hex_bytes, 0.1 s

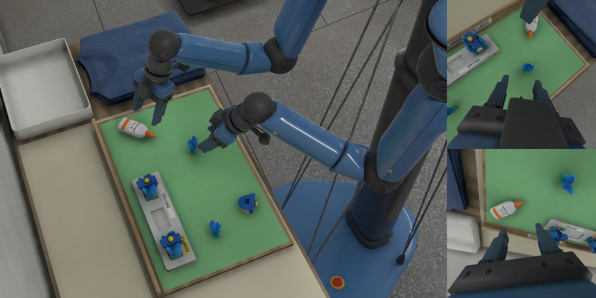R -208 1260 999, -27 95 -17, 76 10 -64, 58. L -46 1276 926, -53 82 21, 42 3 91, 53. Base. Camera 1403, -1 82 57, 100 1 0

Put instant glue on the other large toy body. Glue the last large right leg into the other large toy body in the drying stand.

81E7878377B882059C6348118358657E67EB7EE6F8800800800
